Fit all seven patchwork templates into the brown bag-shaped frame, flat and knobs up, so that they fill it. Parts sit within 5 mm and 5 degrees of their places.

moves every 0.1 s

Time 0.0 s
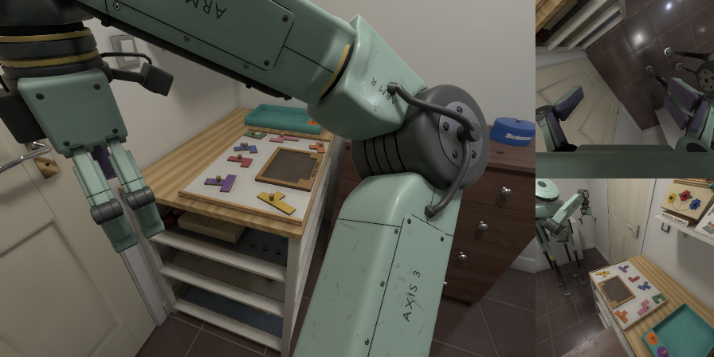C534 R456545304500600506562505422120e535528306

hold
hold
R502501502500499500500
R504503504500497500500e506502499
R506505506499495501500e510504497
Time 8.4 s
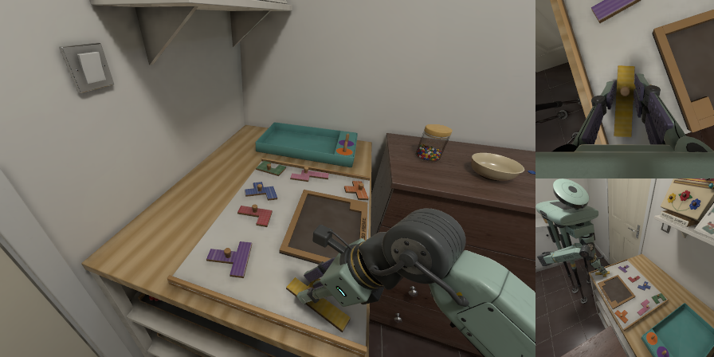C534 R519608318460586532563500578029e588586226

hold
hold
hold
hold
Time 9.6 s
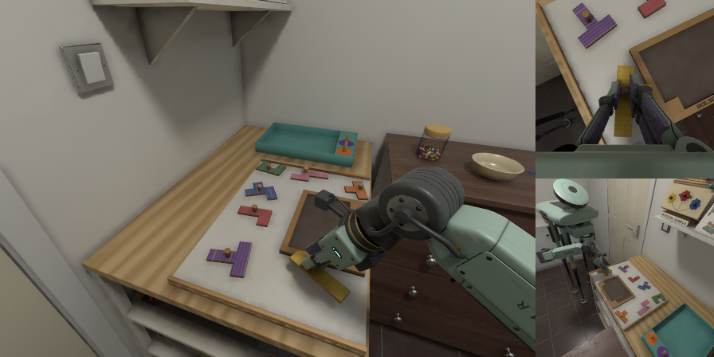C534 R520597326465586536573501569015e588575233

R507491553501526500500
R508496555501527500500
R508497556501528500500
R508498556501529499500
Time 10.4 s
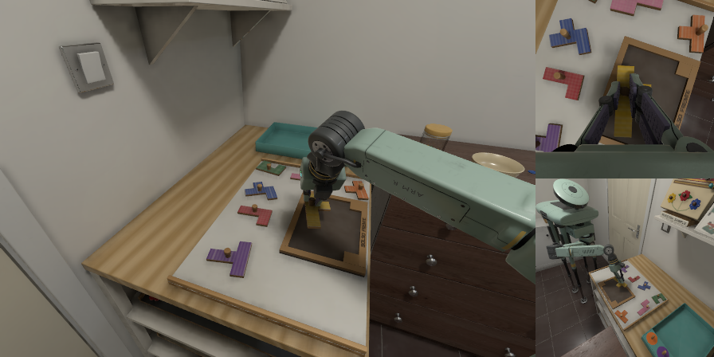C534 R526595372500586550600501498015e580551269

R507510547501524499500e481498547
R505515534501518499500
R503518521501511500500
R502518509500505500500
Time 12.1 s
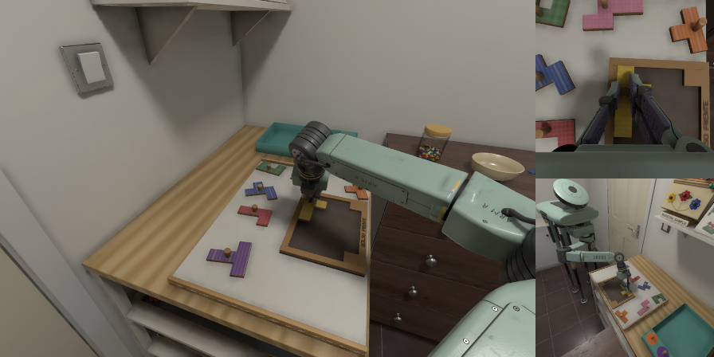C534 R529605388515586549595500470015e574554286

R500506501
R499506501
R499504501
R500500500
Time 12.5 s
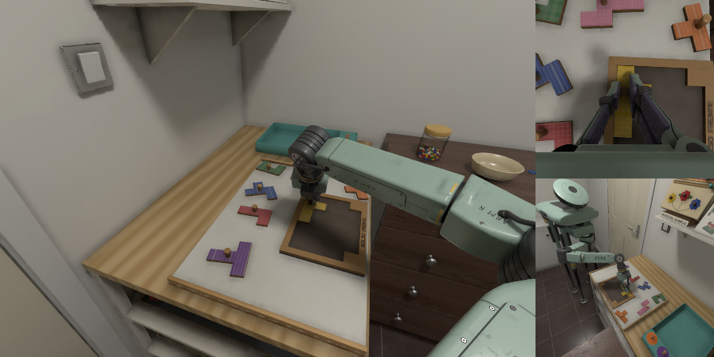C533 R529607388515586549595500470015e574554286

hold
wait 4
R500500500500500500515
hold
R500500499
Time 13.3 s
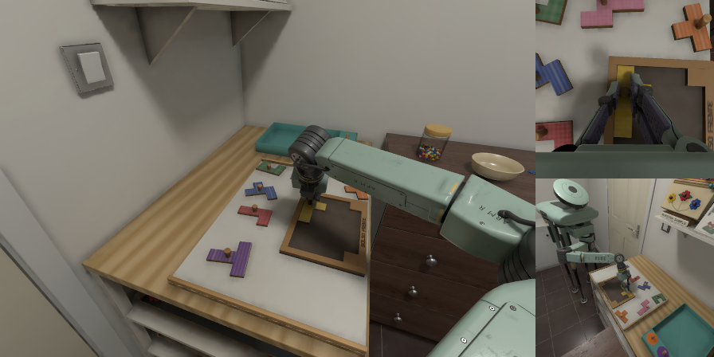C534 R529607388515586549595500470019e574554286

hold
hold
hold
R500490500
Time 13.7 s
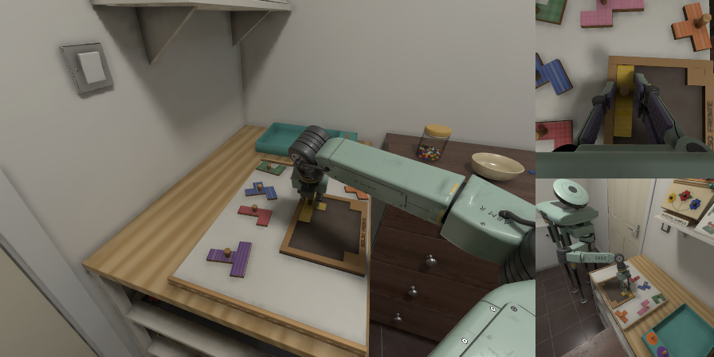C534 R529607388515586549595500470030e574554286

R498479503500501500500
R489475518501504499500e486497521
R479478536502507499500e475504541
R472488548502510499500e463503551
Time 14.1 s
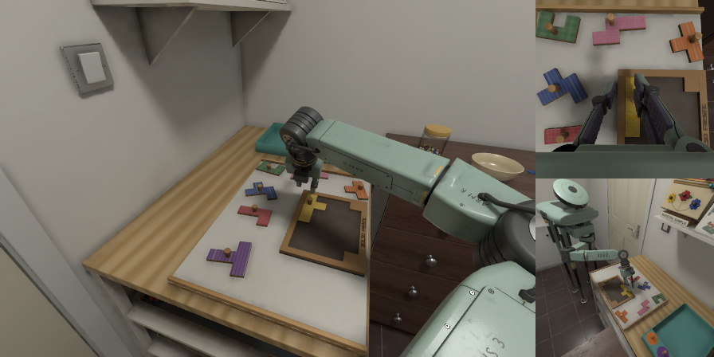C533 R524598395518585549594500465030e569553294

R469492553503511498500
R468496553504511498500
R467499555504511498500
R469503553504511498500
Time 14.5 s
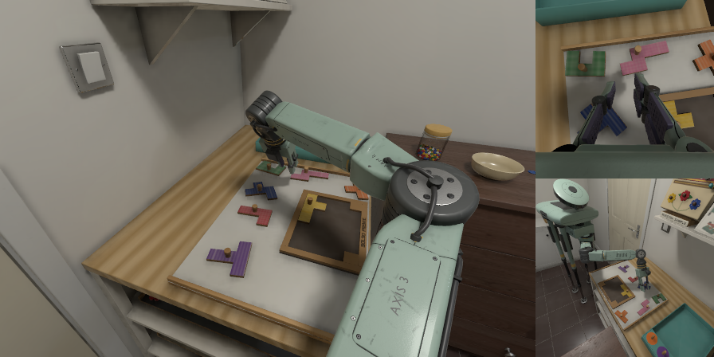C533 R511596418528583548587500451030e547554315

R470505550504511498500
R473508544504509498500
R479510536503507498500
R487511524502505498500
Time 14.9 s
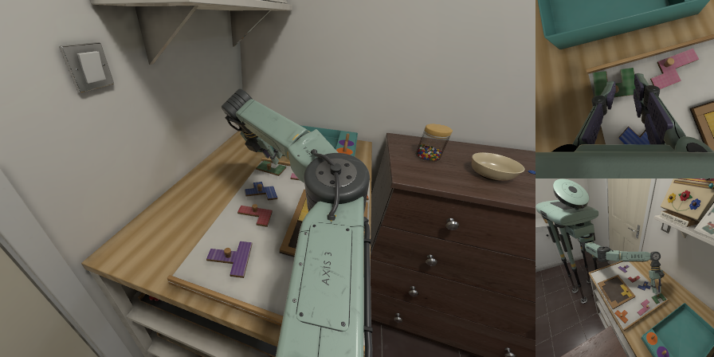C534 R501599436536581546580500439030e522559328

R492510513
R497507506502501499500
hold
hold
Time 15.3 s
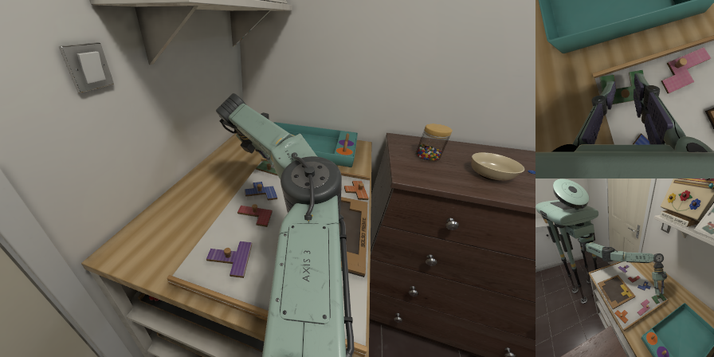C534 R498602439538580547578500437030e516561331

hold
hold
R501508499
R501515499500499501500
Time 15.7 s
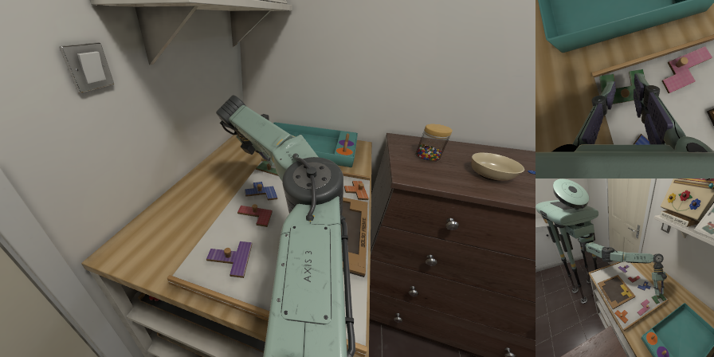C533 R498604439538580547578500437030e517562331

R501517499
R500512500
hold
R500502500
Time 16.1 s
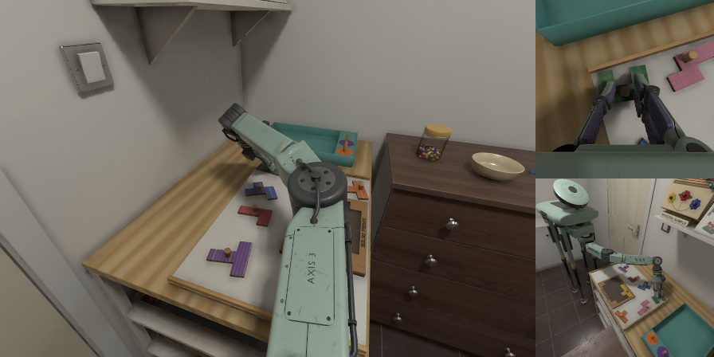C534 R498608439537580547578500438030e519564331

hold
R500500500
R500500500500500500470
hold
hold
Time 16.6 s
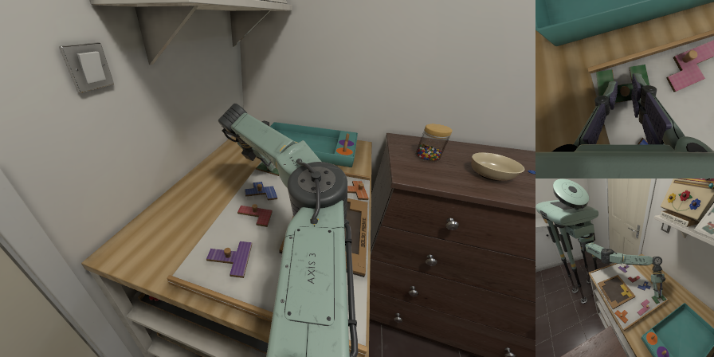C534 R499608439537580547578500438020e519564331

hold
hold
hold
R500498500
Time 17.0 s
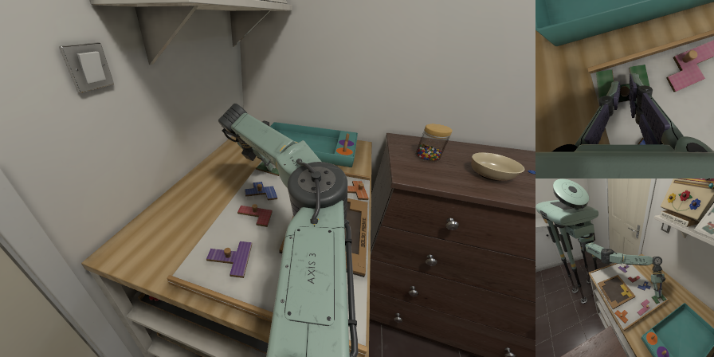C534 R499608439537580547578500438015e519564331

R500489500
R501478498500499500500
R509472490500491500500
R518473480500481500500
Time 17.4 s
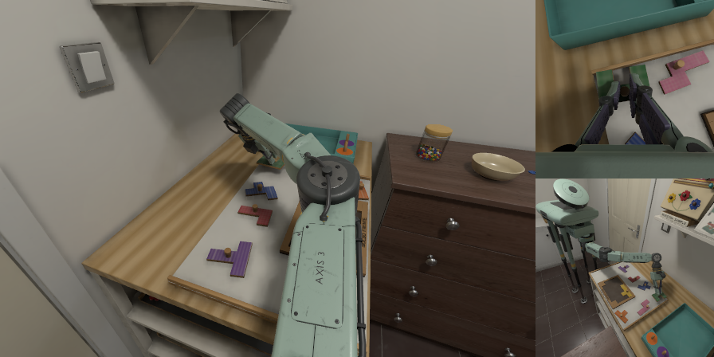C534 R501600436533580551584500445014e523560329

R528481471500473500500
R529490465499469501500
R531495462499466501500
R531496462499466501500
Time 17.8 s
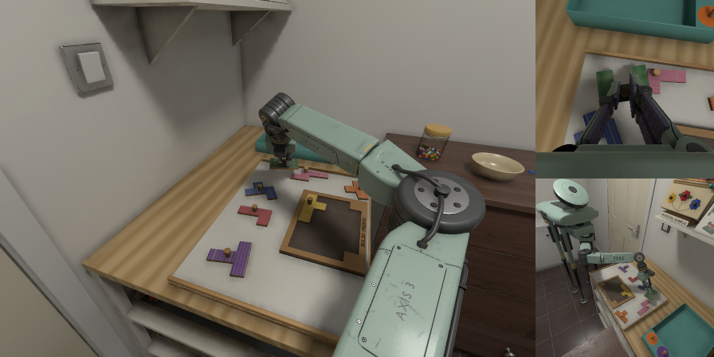C533 R513595422508580560599500486014e553556312

R531498463499466500500
R531499463499466500500
R531500463500466501500
R532500461500466501500
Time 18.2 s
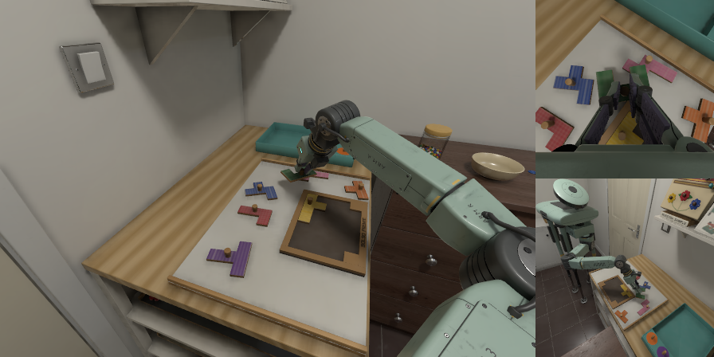C534 R524594408483580558596500528014e573565293

R531501462500466500500
R530503462499466500500e516531478
R531505462499466500500
R529507464499468500500
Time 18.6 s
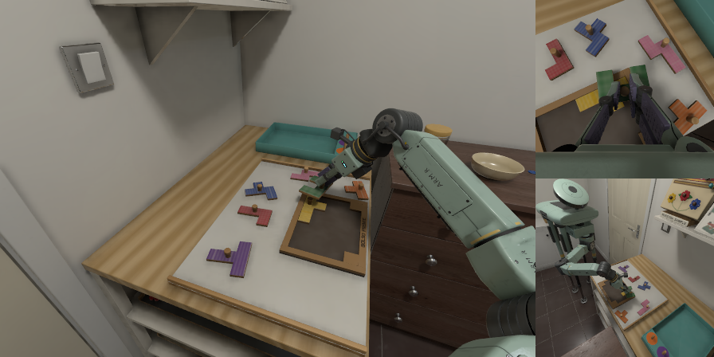C534 R539596390456580541568500573014e581577282

R524512471499474500500
R518516478499480500500
R509518488499489500500
R503515496
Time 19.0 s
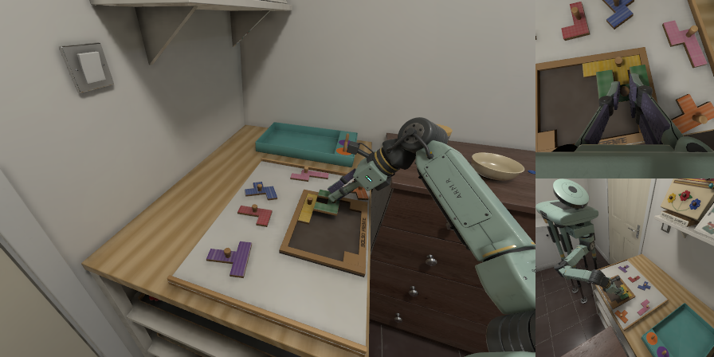C534 R545602383447580529549500587014e582583280

R500510499
hold
hold
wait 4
R500501501
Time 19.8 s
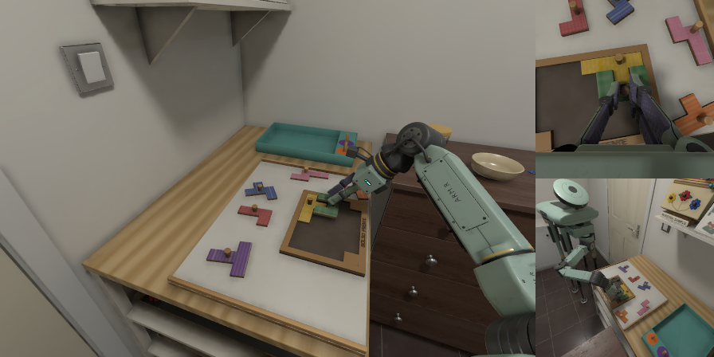C534 R545604383448580529549500587014e582584280

R500504501
R500506500
R499506500
R498505500
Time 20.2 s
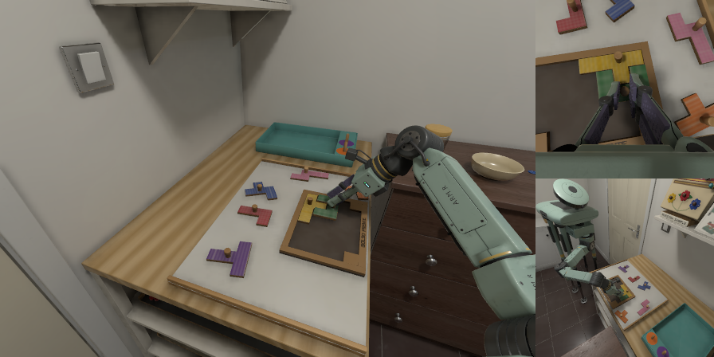C534 R545606383448580529549500587014e582585280

R498505501
R498504501
hold
R500500500
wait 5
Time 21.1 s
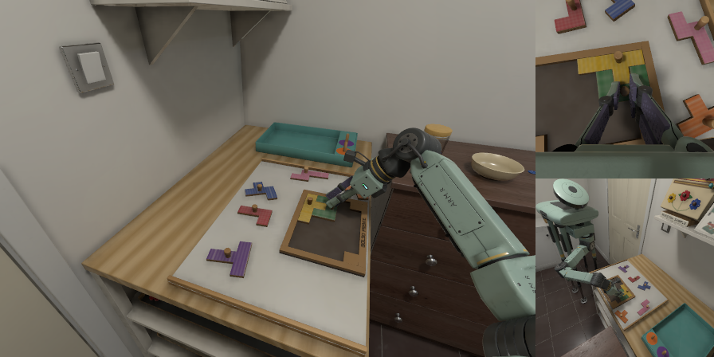C534 R544607383448580529549500587014e582586280

R500500500500500500515
hold
hold
hold
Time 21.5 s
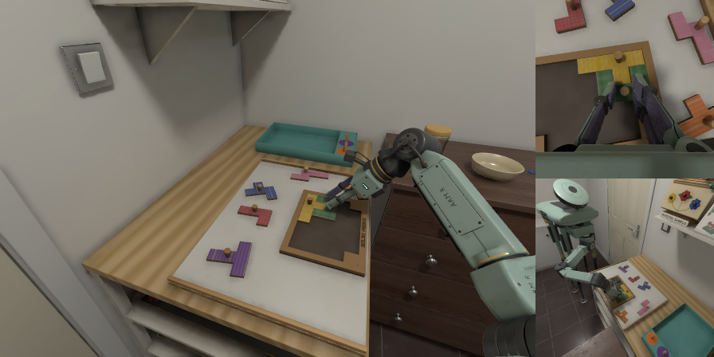C534 R544607383448580529549500587029e582586280

hold
hold
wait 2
R500489500
R496478500500498500500
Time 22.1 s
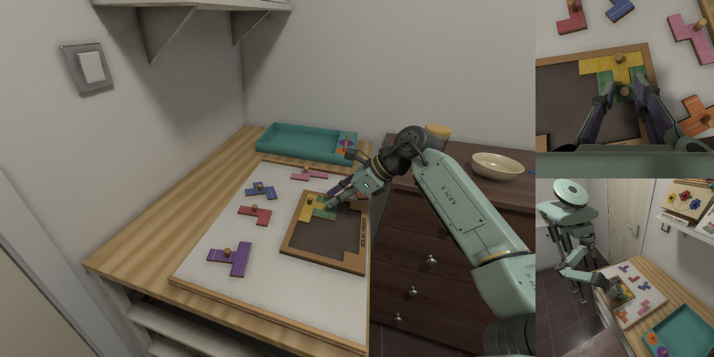C534 R544606383448580529549501587030e582585280

R479474499500488500500
R460480499500478499500
R448488500499472498500
R444493500499470497500
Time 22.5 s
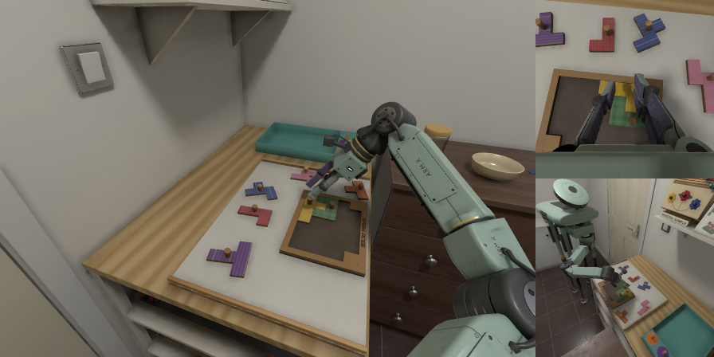C534 R527596383443581511519500598030e577580291

R444497499500469497500
R444500499500469498500
R445503500500469498500
R447506500501471498500e463491536
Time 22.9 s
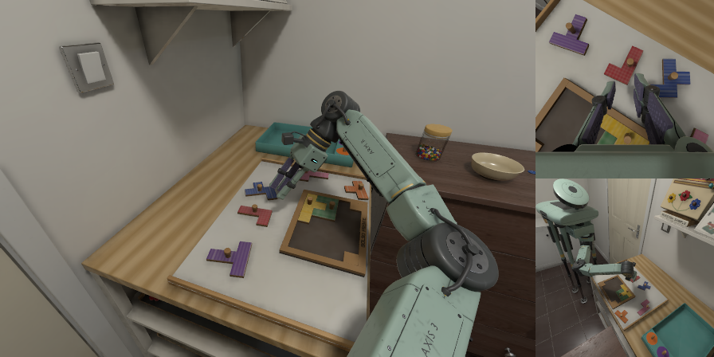C534 R507596383445583488480500598030e563577308

R452508499501474498500e466487529
R463509499501479499500e472490522
R476510500501486499500
R486511500501492500500
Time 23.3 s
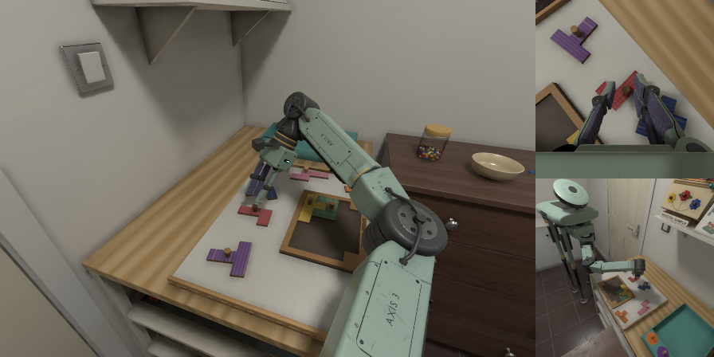C534 R490601382454585473449500586030e551573318

R495507500500497500500
hold
hold
hold
hold
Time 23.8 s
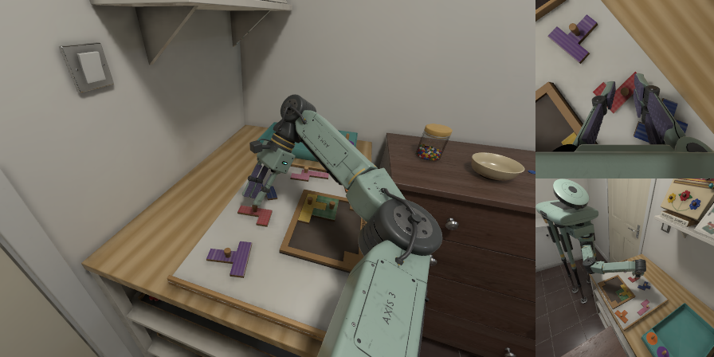C534 R489602382454584472448500585030e550574319

R500509500
R499517500
R499518500
R500512499
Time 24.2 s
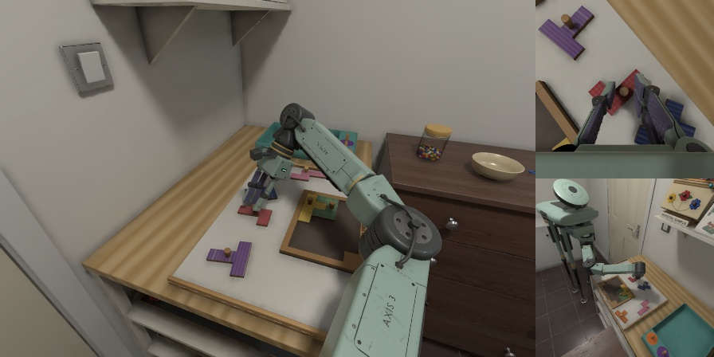C534 R489608382454584472448500585030e551577318

R500506499
hold
hold
hold
R501500500500501499470
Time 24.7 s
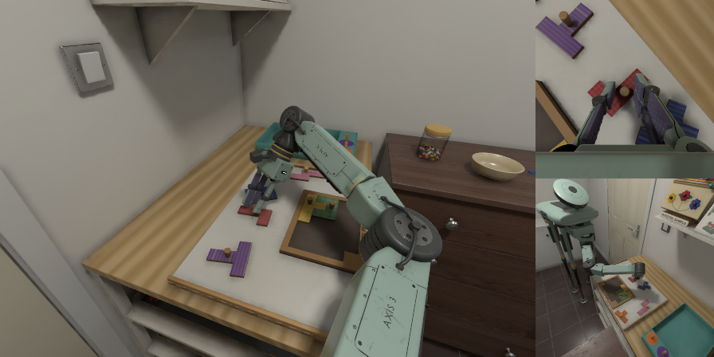C534 R489609382454584472448500585030e551578318

hold
R500500500500500500500
hold
hold
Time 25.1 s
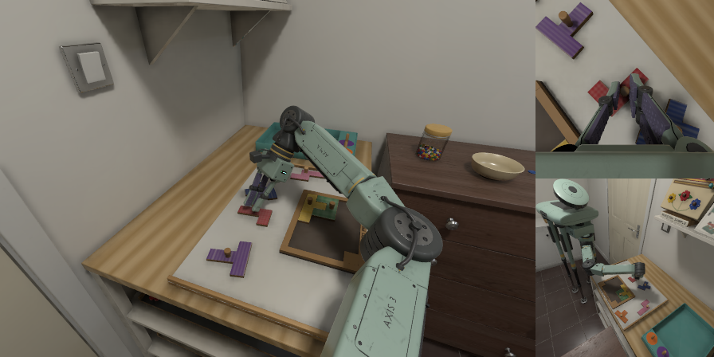C534 R489609382454585472448500586015e551578318

hold
hold
hold
R500494500
R500484500
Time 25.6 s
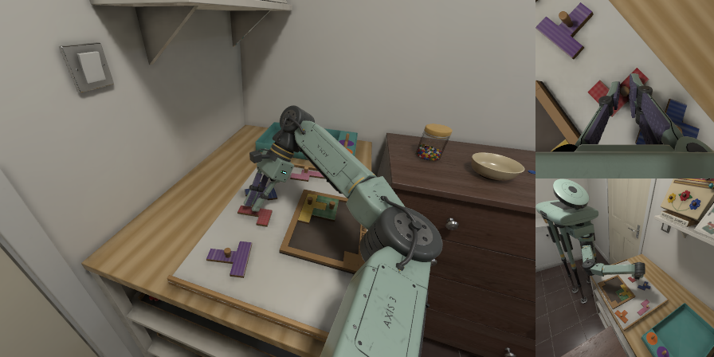C534 R489609382454585472448500586015e551578318

R502476498500506500500
R505474495500516500500
R509478491500526500500
R511486489500533500500
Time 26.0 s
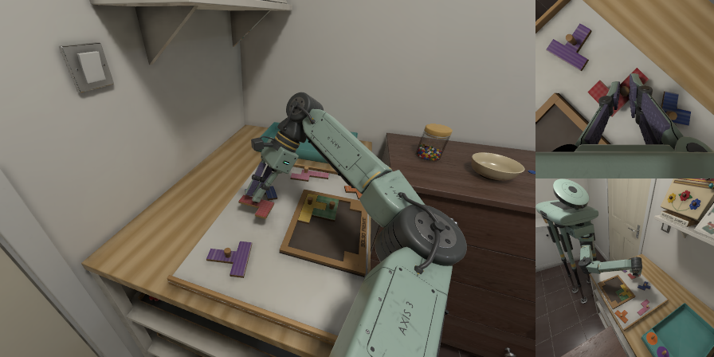C534 R490599381451585479462500592015e558573313

R511492488500536501500
R512495488500536501500
R513496488500537501500
R512497488500536500500
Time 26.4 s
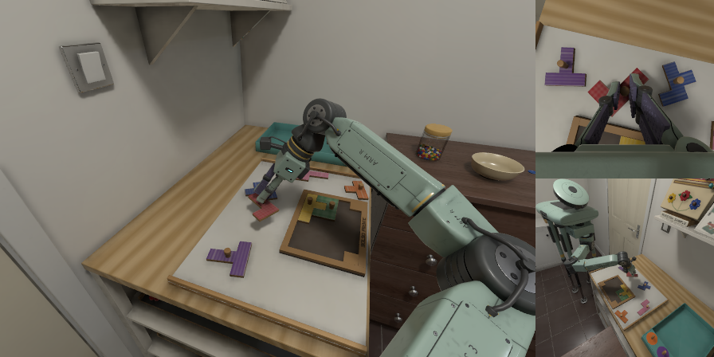C533 R496596375448585510519500598015e573571296

R513498487500537500500
R513498487500537500500
R514498488500537501500
R513498488499537501500
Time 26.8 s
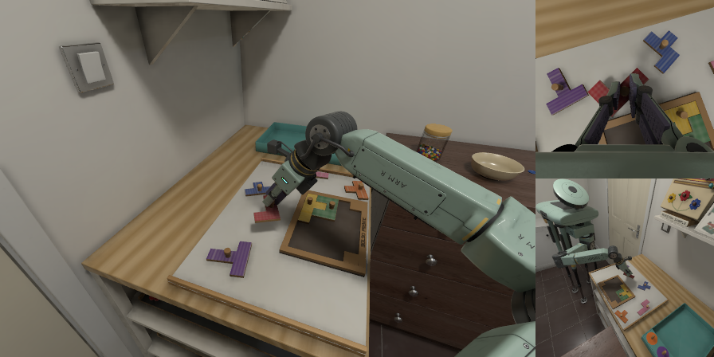C533 R501595371458585533561499579015e580562279

R514499487499537500500
R513499487500536500500e498473479
R514500487500536500500e498487490
R514500487500538500500e499499502
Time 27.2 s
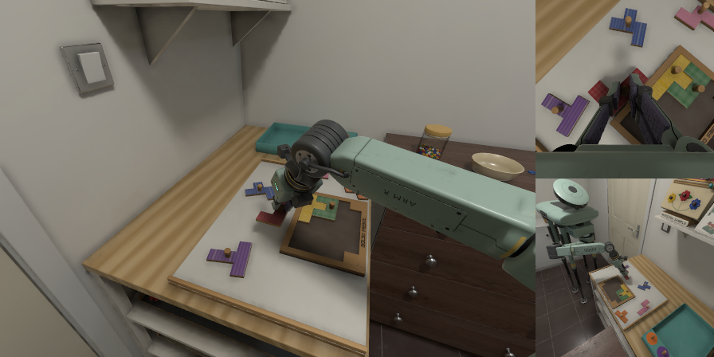C533 R507595365484584551595500531015e580551269

R514500487500537500500e496499509
R513500487500537500500e495500515
R514501486499538500500e493500520
R514502486499537500500e490496522
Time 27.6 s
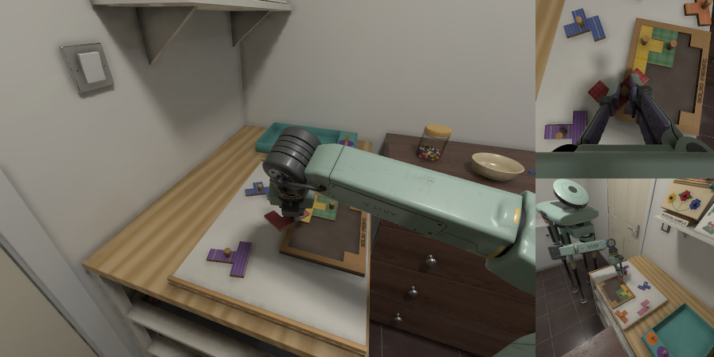C533 R512595360508584553599500485015e579552274

R513502486500537499500e486486520
R513502486500537499500
R513503486499537500500
R513504486499536500500
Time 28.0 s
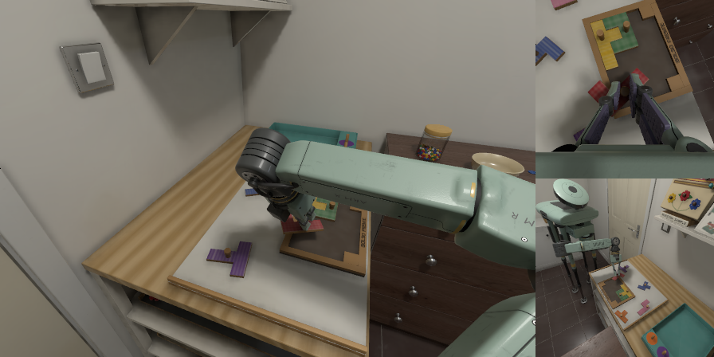C534 R519596353537585539573500432015e573545281

R511508487500532500500
R509512489500525500500
R506515493500516500500
R502515497500507500500
